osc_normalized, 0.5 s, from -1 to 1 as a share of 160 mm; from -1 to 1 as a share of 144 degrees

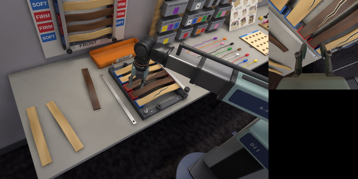R 341 -567 874, 0 0 -100, -83 56 0, 43. Base. Camera 726 -148 1517, -43 -47 -77, -84 53 14

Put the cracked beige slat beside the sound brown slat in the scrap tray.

[-0.520, 0.289, -0.004, 0.002, -0.001, -0.260, 0.09, 0.000, 0.000, 0.000]
